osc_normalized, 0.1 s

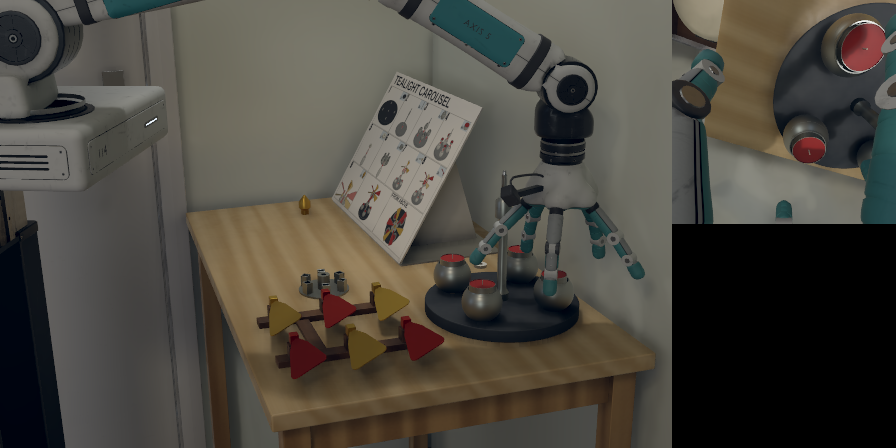R 755 110 885, 0 0 -100, 17 99 0, 158, tips 0 -87 148, 108 -35 133, 52 71 148, -52 71 148, -108 -35 133. Base. Camera 655 -1158 1357, -16 94 -31, 99 16 -3

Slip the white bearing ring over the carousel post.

[0.000, 0.000, 0.000, 0.000, 0.000, 0.000, -1.00, 0.000, 0.000, 0.000, 0.000, 0.000, 0.000, 0.000, 0.000, 0.000, 0.000, 0.000, 0.000, 0.000, 0.000, 0.000, 0.000, 0.000, 0.000]
